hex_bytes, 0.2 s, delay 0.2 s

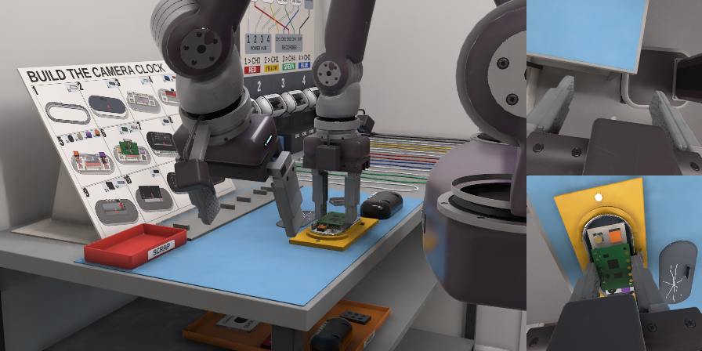R 116 273 1032, 1 100 3, -89 0 45, 41. L -15 189 708, 22 87 45, 89 1 -45, 94. Base. Camera 1089, 0 20 98, 100 0 0

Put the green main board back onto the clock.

8047FD829800800800A48800800800800800800007800800800
